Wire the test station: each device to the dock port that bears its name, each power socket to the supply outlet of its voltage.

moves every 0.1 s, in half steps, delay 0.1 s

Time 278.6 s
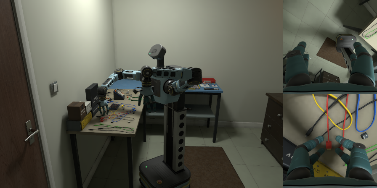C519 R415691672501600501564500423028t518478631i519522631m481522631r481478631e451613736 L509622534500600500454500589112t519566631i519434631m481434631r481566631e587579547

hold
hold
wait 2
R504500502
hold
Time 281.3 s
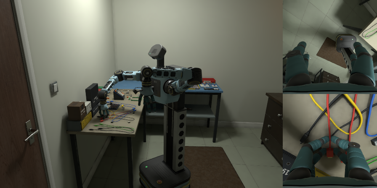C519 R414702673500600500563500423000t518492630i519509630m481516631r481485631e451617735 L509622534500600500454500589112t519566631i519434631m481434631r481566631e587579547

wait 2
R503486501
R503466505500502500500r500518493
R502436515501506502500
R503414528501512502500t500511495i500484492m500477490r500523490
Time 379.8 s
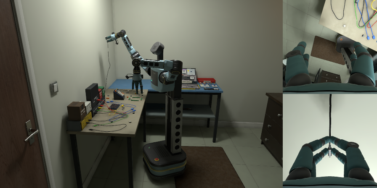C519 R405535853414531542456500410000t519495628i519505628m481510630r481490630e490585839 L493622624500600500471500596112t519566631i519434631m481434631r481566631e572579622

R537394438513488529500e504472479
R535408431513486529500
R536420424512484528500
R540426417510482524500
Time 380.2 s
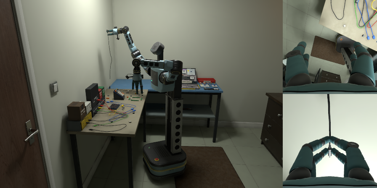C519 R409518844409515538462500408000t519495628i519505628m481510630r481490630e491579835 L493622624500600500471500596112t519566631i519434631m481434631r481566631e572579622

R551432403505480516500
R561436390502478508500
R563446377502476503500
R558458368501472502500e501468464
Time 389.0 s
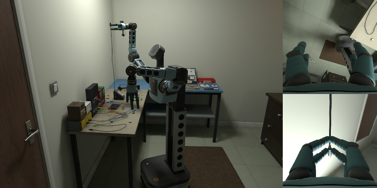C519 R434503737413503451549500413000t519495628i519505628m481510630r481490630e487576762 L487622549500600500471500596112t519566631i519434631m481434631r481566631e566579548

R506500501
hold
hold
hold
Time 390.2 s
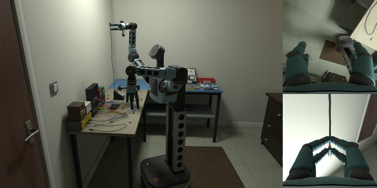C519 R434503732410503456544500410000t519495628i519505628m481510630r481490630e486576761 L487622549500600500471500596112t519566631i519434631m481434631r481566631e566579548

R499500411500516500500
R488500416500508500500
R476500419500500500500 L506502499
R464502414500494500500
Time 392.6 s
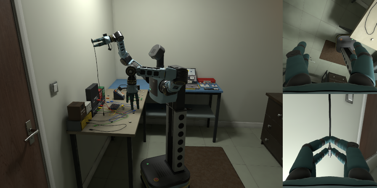C519 R407537668411525462539500408000t519495628i519505628m481510630r481490630e469578737 L487622549500600500471500596112t519566631i519434631m481434631r481566631e566579548

R562622495518492461500
R573630493521492457500e492532529
R576632493521492457500e493532528
R576634493522492456500e491534524
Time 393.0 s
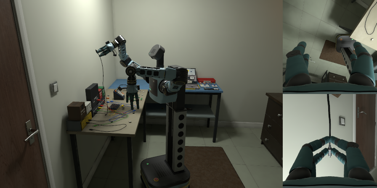C519 R417558667421548462543500410000t519495628i519505628m481510630r481490630e467583742 L487622549500600500471500596112t519566631i519434631m481434631r481566631e566579548

R576632493523490458500e489538521
R576632498523490458500e490538518
R578630501523492458500e490540518
R581628506522492456500e492540517
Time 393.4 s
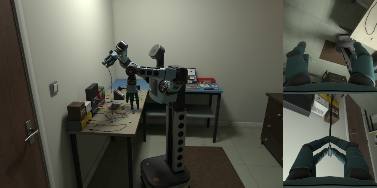C519 R429582667437570466547501412000t519495628i519505628m481510630r481490630e466587745 L487622549500600500471500596112t519566631i519434631m481434631r481566631e566579548

R582626511524494455500e492538517
R582624515524500455500
R580620516525506457500e496528517
R572608517523508460500e503520520
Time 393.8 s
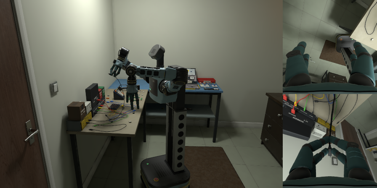C519 R443604670457587476549500413000t519495628i519505628m481510630r481490630e465593747 L487622549500600500471500596112t519566631i519434631m481434631r481566631e566579548

R556594519519512465500e503522520
R524582528515518467500e502530522
R491578539513526468500e501538525
R460584550512536467500
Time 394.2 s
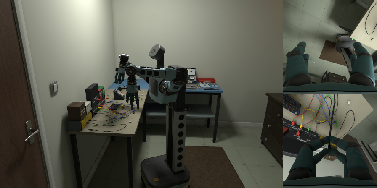C519 R451620674474596488542500409000t519495628i519505628m481510630r481490630e465595749 L487622549500600500471500596112t519566631i519434631m481434631r481566631e566579548

R447588558511542465500
R441584557509542469500
R439572549506538475500
R424556537504534488500
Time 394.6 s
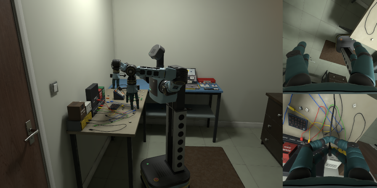C519 R442635684493600498519499402000t519495628i519505628m481510630r481490630e466602754 L486622549500600500471500596112t519566631i519434631m481434631r481566631e566579548

R404544526502532499500
R383540520501532506500
R373538519501530509500e479512470
R385542519501526509500e482508471
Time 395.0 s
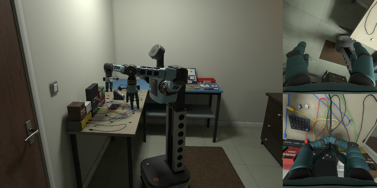C519 R424643689496600500500500400000t519495628i519505628m481510630r481490630e465607754 L487622549500600500471500596112t519566631i519434631m481434631r481566631e566579548

R408546514501520509500
R433570509500512507500
R451592504
R466610502
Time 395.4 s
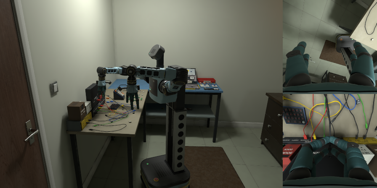C519 R408653692494600501488500401000t519495628i519505628m481510630r481490630e462608750 L487622549500600500471500596112t519566631i519434631m481434631r481566631e566579548

R477612500
R487594498
R493570497
R500540496499500503500
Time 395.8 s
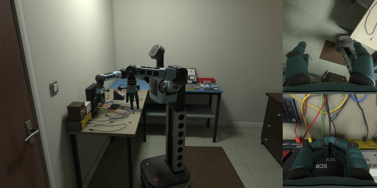C519 R404671693493600501488500401000t519495628i519505628m481510630r481490630e461615748 L487622549500600500471500596112t519566631i519434631m481434631r481566631e566579548

hold
R503504498
hold
hold
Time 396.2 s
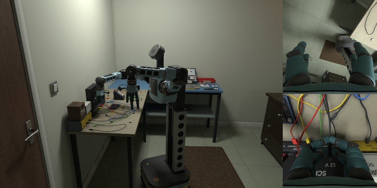C519 R403674693492600501488500401000t519495628i519505628m481510630r481490630e461617748 L487622549500600500471500596112t519566631i519434631m481434631r481566631e566579548

hold
hold
R506498499
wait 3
R503500498
R501500497
R496500498
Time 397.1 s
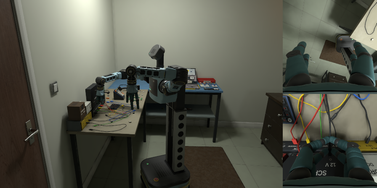C519 R403674693492600501488500401000t519495628i519505628m481510630r481490630e461617749 L487622549500600500471500596112t519566631i519434631m481434631r481566631e566579548

R493500497
R492500498
R494500499
R496500500
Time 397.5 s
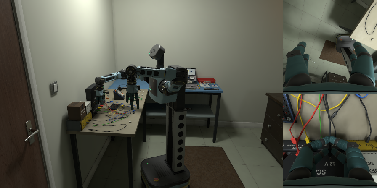C519 R402674692492600501488500401000t519495628i519505628m481510630r481490630e461617747 L487622549500600500471500596112t519566631i519434631m481434631r481566631e566579548

R496500500
R496500500
R494500499501498502500
R493500500
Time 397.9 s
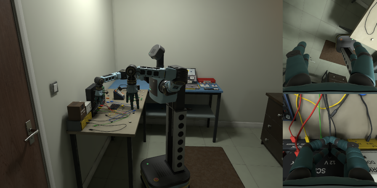C519 R400674693492600501488500401000t519495628i519505628m481510630r481490630e460617746 L487622549500600500471500596112t519566631i519434631m481434631r481566631e566579548

R491500501500500504500
R489500502500500504500
R487502501501500506500
R484502500
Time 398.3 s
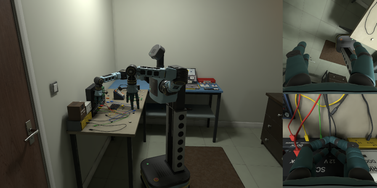C519 R399674693491600501488500401000t519495628i519505628m481510630r481490630e460617746 L487622549500600500471500596112t519566631i519434631m481434631r481566631e566579548

R482502502500500504500
R482502502
R480502503
R476504503
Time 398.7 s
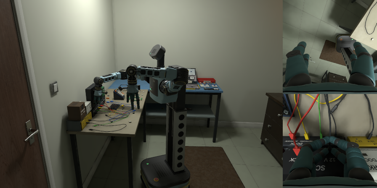C519 R398674693489599502489500401000t519495628i519505628m481510630r481490630e460618745 L488622549500600500471500596112t519566631i519434631m481434631r481566631e566579548

hold
hold
hold
R497502499t500525482m500458464
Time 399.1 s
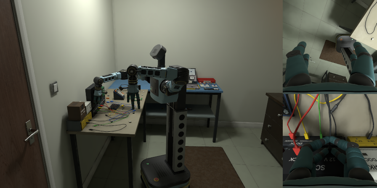C519 R397674693490599502489500401000t519495628i519505628m481509630r481490630e459618744 L488622549499600500471500596112t519566631i519434631m481434631r481566631e565579548

R513500499498500501500t500518489i500471479m500466476r500535475
R517500497t500503498i500491495m500486493r500515493
Rt500491503i500508503m500503501r500498501
Rt500490503i500511503m500506501r500495501
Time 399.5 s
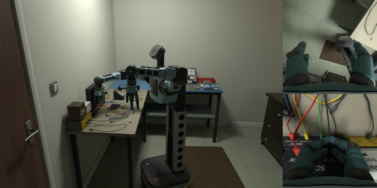C519 R398674693489599501489500401000t519494628i519505628m481510630r481489630e460618746 L486622549500600500471500596112t519566631i519434631m481434631r481566631e565579548

Rt500490503i500510503m500506502
Rt500496501r500497500
R506496499t500497500i500505500m500504500r500497500
R510482496i500503500m500502500
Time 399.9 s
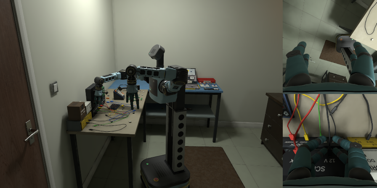C519 R399674693489599501489500401015t519484631i519515631m481516631r481485631e460618747 L487622549500600500471500596112t519566631i519434631m481434631r481566631e566579548

R516468492501502497500
R525466475500510496500
R532474457499520491500
R537488435498534489500
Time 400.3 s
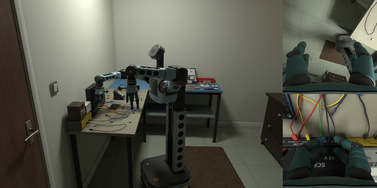C519 R401670691490600501487500401019t519482631i519517631m481518631r481483631e460616747 L487622549500600500471500596112t519566631i519434631m481434631r481566631e566579548

R542500420496542486500
R548520426496548486500
R555536440496548490500e491518470
R567558456496552493500e498522492
